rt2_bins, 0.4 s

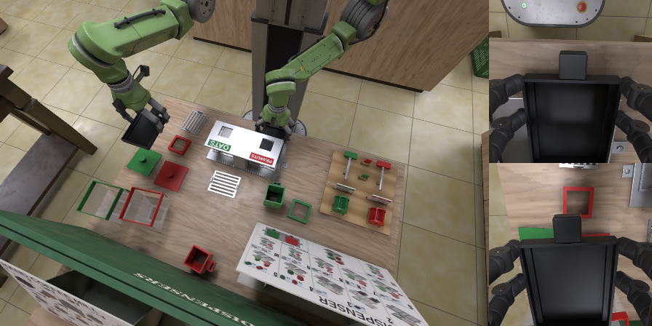R 473 -279 1003, 1 0 -100, 2 100 0, 83, tips 18 -51 146, 18 48 146, -18 49 146, -18 -50 146. L 280 74 824, 1 1 -100, 0 100 1, 83, tips 18 51 146, 18 -48 146, -18 -48 146, -18 50 146. Base. Camera 742 152 1575, -37 -17 -91, -34 94 -4

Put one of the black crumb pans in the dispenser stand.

0 128 128 128 128 128 128 117 128 128 128 128 128 128 128 128 128 128 128 128 131 127 123 128 128 128 117 128 128 128 128 128 128 128 128 128 128 128 128 128 128 128
